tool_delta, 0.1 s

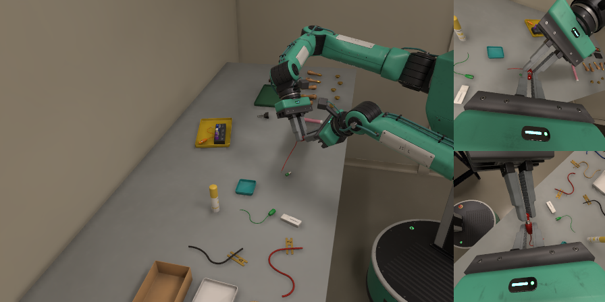R 191 643 1030, 20 76 -62, -83 -20 -52, 13. L 210 626 1004, -53 60 60, 60 -25 76, 9. Camera 832, -4 55 83, 100 7 0

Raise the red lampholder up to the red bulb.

R500500500500500500487 L500500501500499499510
